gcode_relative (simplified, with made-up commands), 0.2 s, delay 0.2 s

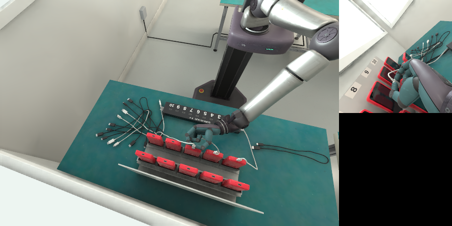R 696 -153 158, 97 -26 -5, -26 -97 0, 0, tips 18 35 106, 18 56 109, 7 45 63, -10 43 56, -22 42 51. Base. Camera 855 -162 754, -42 -18 -89, -29 96 -6

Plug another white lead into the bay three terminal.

G91 G1 X-0.7 Y0.1 Z0.2 A-1.5 B-2.0 C-2.6 S0.0
